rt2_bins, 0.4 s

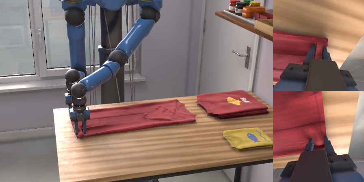R 356 -233 17, 5 1 -100, 17 -99 0, 37. L 548 -201 17, 1 -1 -100, 16 -99 1, 29. Base. Camera 2230 -127 944, -91 11 -39, 12 99 1

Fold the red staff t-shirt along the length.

0 128 132 128 127 129 128 192 128 131 127 129 128 128 200 128 128 128
